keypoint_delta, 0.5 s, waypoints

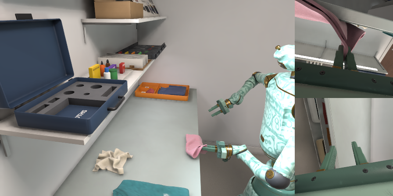R 488 699 1400, -85 53 -5, -53 -85 -1, 39. L 341 747 1026, -98 1 20, -20 0 -98, 5. Base. Camera 1606, 0 38 92, 100 0 0

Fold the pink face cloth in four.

R500500500 L499483526501493504499497494 B500500500
